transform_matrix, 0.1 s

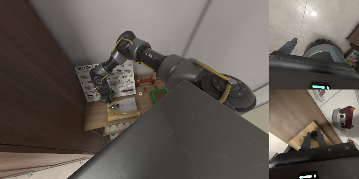R 504 -119 855, 0 0 -100, 57 -82 0, 22. L -58 453 487, 0 0 -100, 93 -36 0, 110. Base. Head -40 55. Camera 105 -46 1526, 44 -37 -82, -64 -77 0
right matrix: 0.819 0.574 0.000 0.504 0.574 -0.819 0.003 -0.119 0.002 -0.002 -1.000 0.855; gripper: 0.022
left matrix: 0.365 0.931 0.003 -0.058 0.931 -0.365 0.000 0.453 0.001 0.002 -1.000 0.487; gripper: 0.110
base: 0.000 0.000 0.000
head: -0.698 0.959

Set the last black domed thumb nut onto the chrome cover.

right matrix: 0.477 0.879 -0.002 0.493 0.879 -0.477 0.003 -0.127 0.002 -0.003 -1.000 0.889; gripper: 0.017
left matrix: 0.365 0.931 0.003 -0.058 0.931 -0.365 -0.001 0.452 0.000 0.003 -1.000 0.487
